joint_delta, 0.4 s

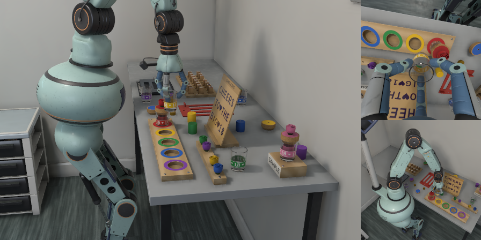R joints 46 19 133 14 23 -128, 229 -252 147, 1 0 -100, 37 93 1, 42, tips 0 -27 146, 25 15 146, -27 15 146. Torso joints 290. Base. Camera 41 -1601 594, 15 92 -37, 99 -16 1

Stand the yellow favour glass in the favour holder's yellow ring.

R544590495568423375485t500516493i481489492m520487491 B500500500
